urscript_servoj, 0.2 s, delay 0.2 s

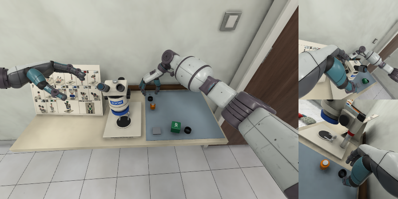R joints 96 20 -60 57 92 -76 -63, 887 -46 809, 0 0 -100, 2 100 0, 54, tips 21 21 153, 34 95 155, 9 95 154. L joints 100 84 -73 116 139 -34 10, 632 264 1069, -16 -85 -51, -98 21 -4, 100, tips 21 2 153, 34 -118 155, 9 -118 155. Torso joints 395. Base. Head -3 43. Camera 232 -4 1351, 73 -4 -68, -5 -100 0
servoj([1.6714, 0.3569, -1.0430, 0.9905, 1.6022, -1.3188, -1.0941]) # right
rq_move(140) # right
set_thumb([0.021, 0.021, 0.153]) # right
set_index([0.034, 0.095, 0.155]) # right
set_middle([0.009, 0.095, 0.154]) # right
servoj([1.7478, 1.4713, -1.2791, 2.0207, 2.4212, -0.6010, 0.1772]) # left
rq_move(41) # left
set_thumb([0.021, 0.002, 0.153]) # left
set_index([0.034, -0.118, 0.155]) # left
set_middle([0.009, -0.118, 0.155]) # left
set_torso([0.395])
set_base([0.000, 0.000, 0.0000])
set_head([-0.0515, 0.7474])

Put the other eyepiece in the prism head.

rq_move(141) # right
set_thumb([0.021, 0.021, 0.154]) # right
set_middle([0.009, 0.096, 0.154]) # right
servoj([1.6200, 1.4883, -1.2938, 2.0440, 2.6708, -0.3695, 0.0853]) # left
